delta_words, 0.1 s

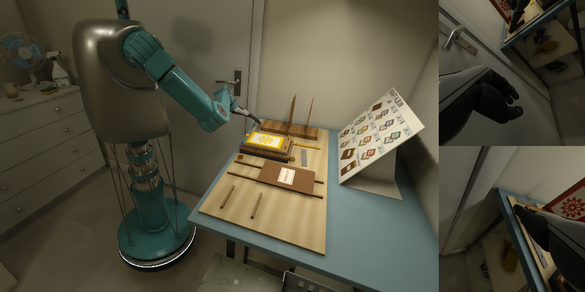R 112 529 1060, 0 100 1, 96 0 28, 29, tips 55 104 75, 27 143 97, 4 153 103. L -161 478 1235, 0 100 0, -100 0 -1, 15, tips 15 -32 124, 21 -62 125, 4 -62 126. Base. Camera 540, 0 52 85, 100 1 0

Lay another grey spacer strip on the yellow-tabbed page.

R up 19 tipaway 0 open 1t500500500i500500500m500501498 L right 0 close 1t500500500i499500500m500500500
